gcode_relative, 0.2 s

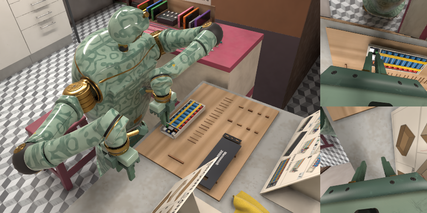R 470 -357 139, -1 1 -100, 100 -2 -1, 44. L 386 -51 65, 1 1 -100, 4 100 1, 10. Base. Camera 916 -653 851, -51 55 -66, 78 62 -8

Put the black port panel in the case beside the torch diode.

T1 G91 G1 X1.9 Y5.5 Z5.7 A0.0 B0.0 C-3.5 S23.9
T2 G91 G1 X-0.1 Y8.9 Z14.1 A0.0 B0.0 C0.0 S9.9
